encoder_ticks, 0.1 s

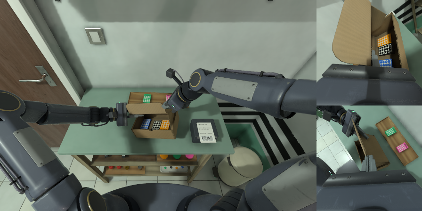R joints -30 15 -10 111 10 35 130, 440 -29 259, 29 48 -83, 87 -50 1, 1. L joints 33 47 22 107 60 48 -11, 488 88 140, 26 -93 -26, -73 -1 -68, 10. Torso joints 536. Base. Head 0 50. Camera 48 0 725, 64 0 -77, 0 -100 0
1709,2216,1932,3315,2164,2448,3524,1,2427,2581,2293,3262,2736,2595,1924,10,536,0,0,2048,2049,2617

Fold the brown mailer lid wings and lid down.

1710,2222,1933,3317,2167,2441,3522,5,2421,2579,2289,3264,2737,2587,1937,0,535,0,0,2048,2049,2617
